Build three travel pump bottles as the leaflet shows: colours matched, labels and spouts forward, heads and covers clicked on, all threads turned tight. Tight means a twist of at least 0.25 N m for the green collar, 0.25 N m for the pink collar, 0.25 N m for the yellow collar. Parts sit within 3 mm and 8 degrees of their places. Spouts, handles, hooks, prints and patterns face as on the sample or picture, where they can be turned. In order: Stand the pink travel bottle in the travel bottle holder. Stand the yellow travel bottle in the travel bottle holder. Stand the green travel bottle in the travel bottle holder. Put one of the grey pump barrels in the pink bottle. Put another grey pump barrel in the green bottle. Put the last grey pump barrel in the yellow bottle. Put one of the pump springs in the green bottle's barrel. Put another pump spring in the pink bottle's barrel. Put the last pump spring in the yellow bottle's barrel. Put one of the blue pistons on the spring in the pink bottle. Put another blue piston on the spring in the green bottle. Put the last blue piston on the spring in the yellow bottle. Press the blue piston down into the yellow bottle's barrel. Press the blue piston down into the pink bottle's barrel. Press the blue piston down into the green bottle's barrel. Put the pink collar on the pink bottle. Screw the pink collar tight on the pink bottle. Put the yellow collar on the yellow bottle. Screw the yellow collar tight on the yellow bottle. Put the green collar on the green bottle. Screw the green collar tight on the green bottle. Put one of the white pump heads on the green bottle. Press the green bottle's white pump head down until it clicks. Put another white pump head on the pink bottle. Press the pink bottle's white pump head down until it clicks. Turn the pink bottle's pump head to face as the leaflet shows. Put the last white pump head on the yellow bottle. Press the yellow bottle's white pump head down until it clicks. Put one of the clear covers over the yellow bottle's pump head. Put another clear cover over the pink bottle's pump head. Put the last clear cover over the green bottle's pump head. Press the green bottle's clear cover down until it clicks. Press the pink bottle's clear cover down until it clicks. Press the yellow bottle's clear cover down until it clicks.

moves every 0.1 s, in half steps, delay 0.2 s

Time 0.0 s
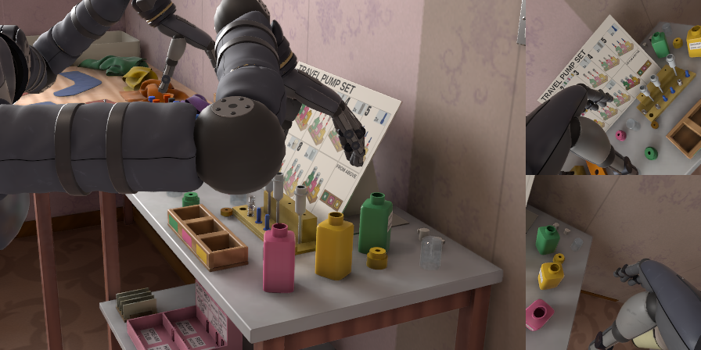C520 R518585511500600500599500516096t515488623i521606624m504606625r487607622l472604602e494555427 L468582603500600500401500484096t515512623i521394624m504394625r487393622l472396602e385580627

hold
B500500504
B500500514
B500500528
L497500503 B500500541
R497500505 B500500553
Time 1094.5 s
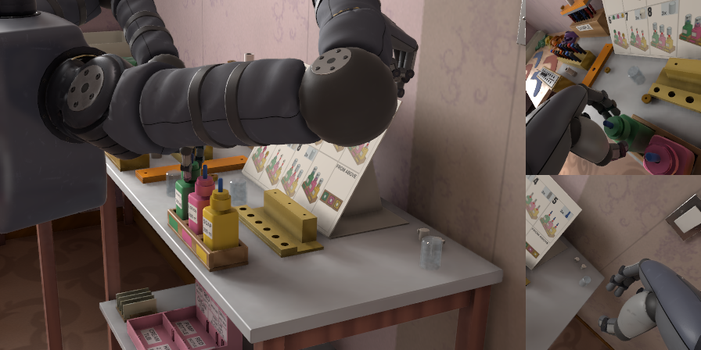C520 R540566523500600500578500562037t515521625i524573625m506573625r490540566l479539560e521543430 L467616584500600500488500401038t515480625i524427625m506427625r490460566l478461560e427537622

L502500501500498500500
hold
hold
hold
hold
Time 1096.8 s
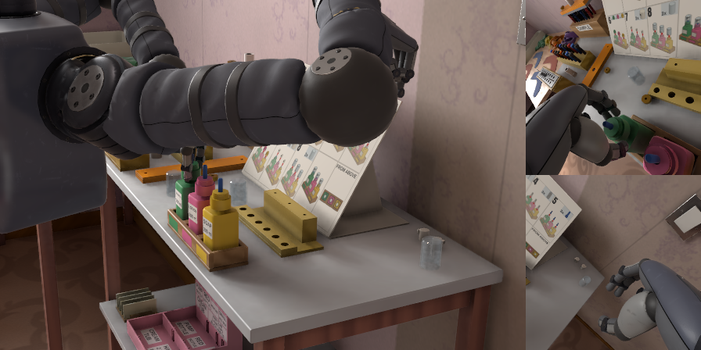C520 R540566523500600500578500562037t515521625i524573625m506573625r490540566l479539560e521543430 L467616584500600500488500401038t515480625i524427625m506427625r490460566l478461560e427537622

hold
hold
L500500498
hold
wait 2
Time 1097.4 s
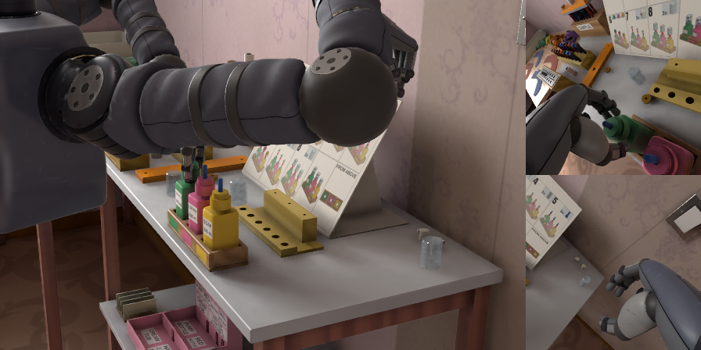C520 R540566523500600500578500562037t515521625i524573625m506573625r490540566l479539560e521543430 L467616584500600500489500401038t515480625i524427625m506427625r490460566l478461560e428538622

hold
hold
hold
L499498502
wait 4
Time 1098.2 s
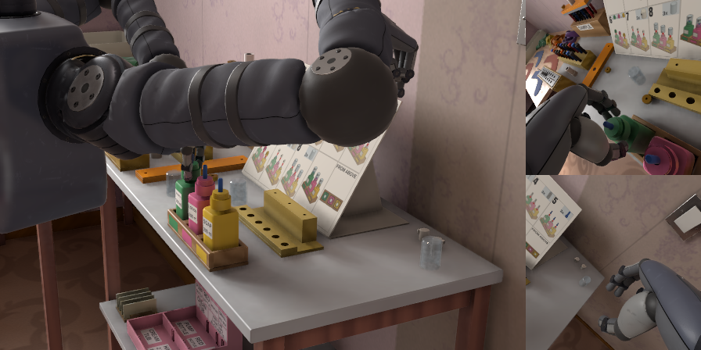C520 R540566523500600500578500562037t515521625i524573625m506573625r490540566l479539560e521543430 L467616584500600500489500401038t515480625i524427625m506427625r490460566l478461560e427537622

hold
L500500498
L500502498
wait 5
L500498500500502500500
hold
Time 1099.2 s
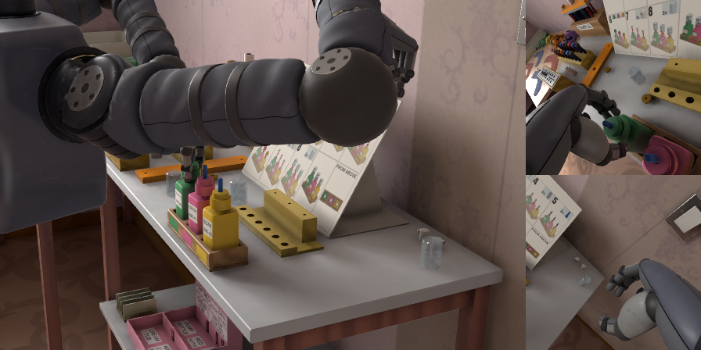C520 R540566523500600500578500562037t515521625i524573625m506573625r490540566l479539560e521543430 L467616584500600500489500401038t515480625i524427625m506427625r490460566l478461560e428538622

hold
L500500502
hold
L500500500
hold
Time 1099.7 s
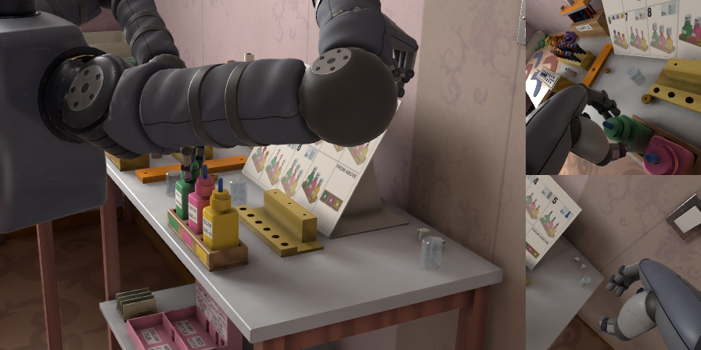C520 R540566523500600500578500562037t515521625i524573625m506573625r490540566l479539560e521543430 L467616584500600500488500401038t515480625i524427625m506427625r490460566l478461560e427537622

hold
hold
L500500500498498499500
hold
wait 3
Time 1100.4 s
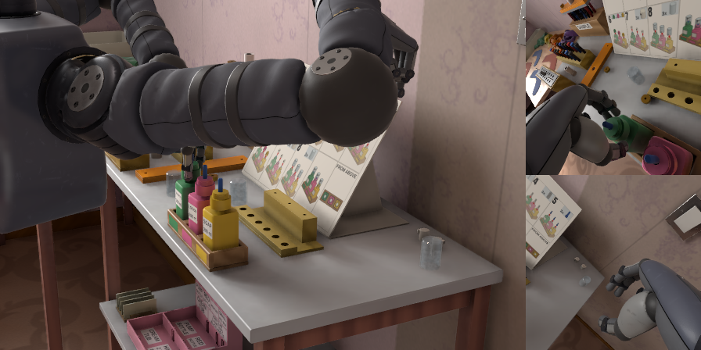C520 R540566523500600500578500562037t515521625i524573625m506573625r490540566l479539560e521543430 L467616584501600499489499401038t515480625i524427625m506427625r490460566l478461560e427538622

L498500500502500500500
L498502500502500501500
hold
hold
hold
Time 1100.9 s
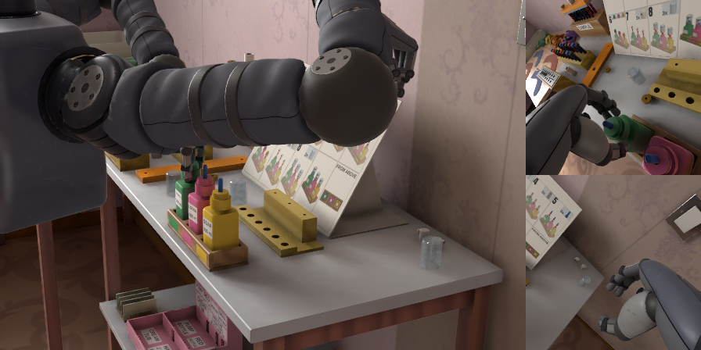C520 R540566523500600500578500562037t515521625i524573625m506573625r490540566l479539560e521543430 L467616584500600500489500401038t515480625i524427625m506427625r490460566l478461560e428538622

hold
hold
L500498500
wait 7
L500498500500502500500
hold
hold
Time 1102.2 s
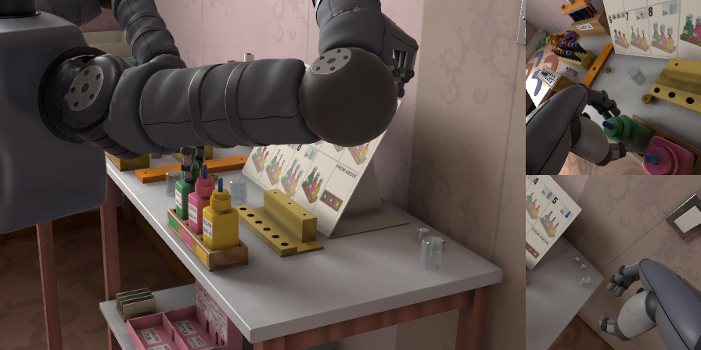C520 R540566523500600500578500562037t515521625i524573625m506573625r490540566l479539560e521543430 L467616584500600500488500401038t515480625i524427625m506427625r490460566l478461560e428538622

hold
hold
hold
L498502500
L498502500500498498500
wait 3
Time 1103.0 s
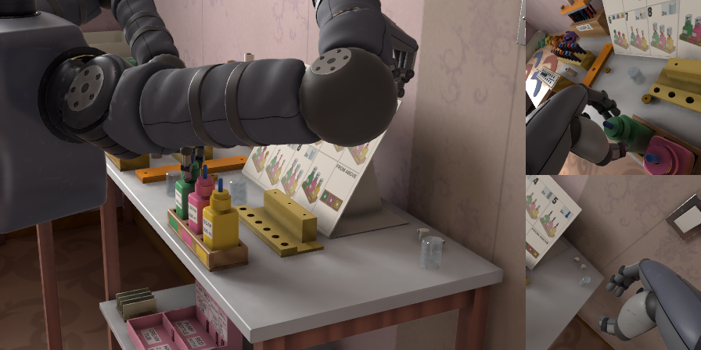C520 R540566523500600500578500562037t515521625i524573625m506573625r490540566l479539560e521543430 L467616584500600500488500401038t515480625i524427625m506427625r490460566l478461560e427538622

hold
L500500498
L501500498500500502500
hold
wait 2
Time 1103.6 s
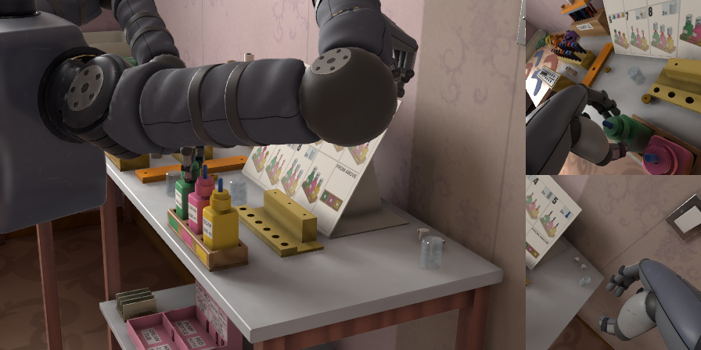C520 R540566523500600500578500562037t515521625i524573625m506573625r490540566l479539560e521543430 L467616584500600500489500401038t515480625i524427625m506427625r490460566l478461560e428538622

hold
hold
L499500502
hold
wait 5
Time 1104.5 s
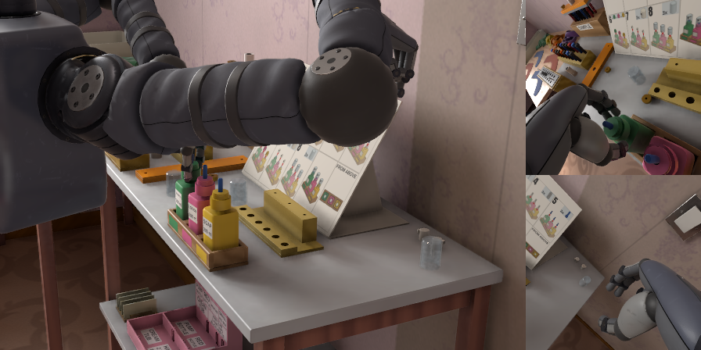C520 R540566523500600500578500562037t515521625i524573625m506573625r490540566l479539560e521543430 L467616584500600500489500401038t515480625i524427625m506427625r490460566l478461560e428538622

L500498500500502498500
hold
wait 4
L500500500500498502500
L500502500
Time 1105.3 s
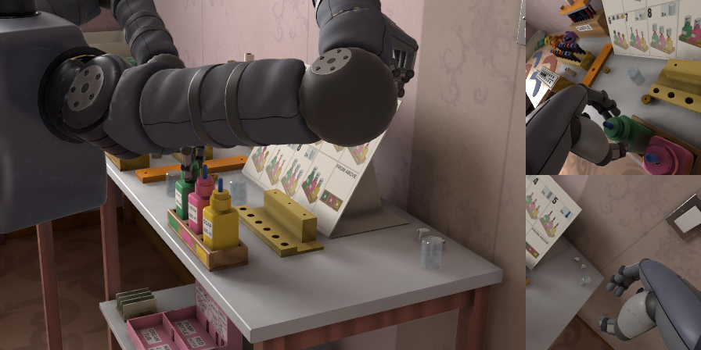C520 R540566523500600500578500562037t515521625i524573625m506573625r490540566l479539560e521543430 L467616584501600500488500401038t515480625i524427625m506427625r490460566l478461560e427538622

hold
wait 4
L498498500
hold
hold
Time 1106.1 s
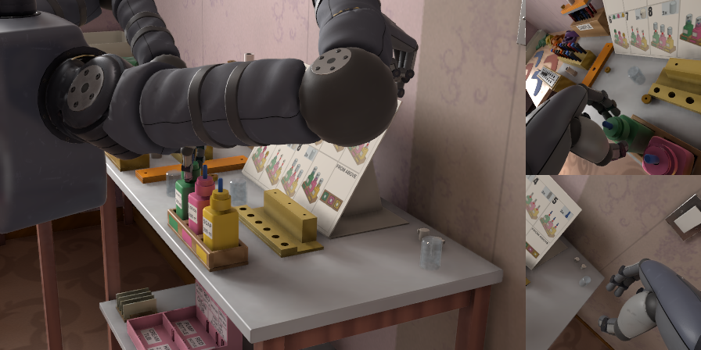C520 R540566523500600500578500562037t515521625i524573625m506573625r490540566l479539560e521543430 L467616584500600500489500401038t515480625i524427625m506427625r490460566l478461560e428538622

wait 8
L500502498
L501502498
hold
hold
hold
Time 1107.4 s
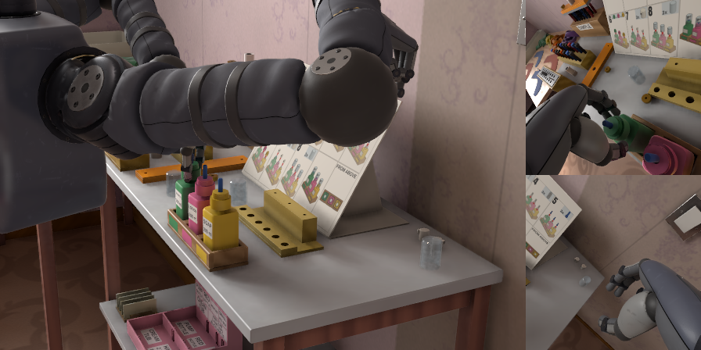C520 R540566523500600500578500562037t515521625i524573625m506573625r490540566l479539560e521543430 L467616584500600500489500401038t515480625i524427625m506427625r490460566l478461560e428538622

hold
hold
L499498502500502498500
hold
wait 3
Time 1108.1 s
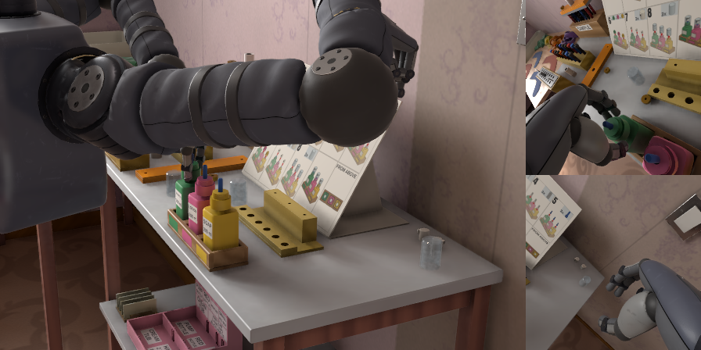C520 R540566523500600500578500562037t515521625i524573625m506573625r490540566l479539560e521543430 L467616584501600500488500401038t515480625i524427625m506427625r490460566l478461560e427538622

hold
hold
L500500500500498502500
hold
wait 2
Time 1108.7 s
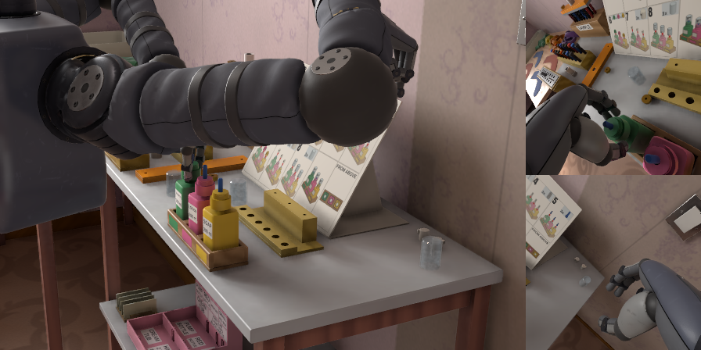C520 R540566523500600500578500562037t515521625i524573625m506573625r490540566l479539560e521543430 L467616584500600500489500401038t515480625i524427625m506427625r490460566l478461560e427538622

hold
hold
L500500498
hold
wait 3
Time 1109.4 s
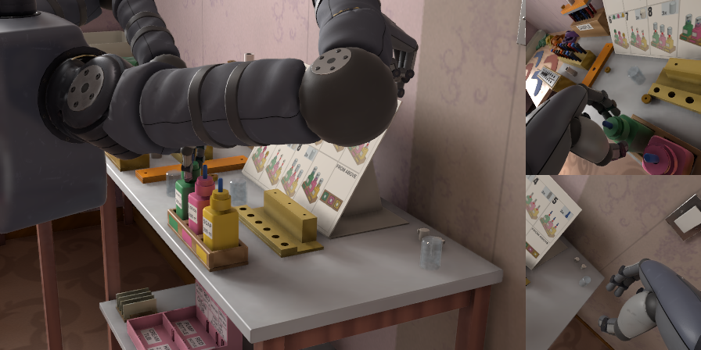C520 R540566523500600500578500562037t515521625i524573625m506573625r490540566l479539560e521543430 L467616584500600500489500401038t515480625i524427625m506427625r490460566l478461560e428538622

hold
hold
L499500502
hold
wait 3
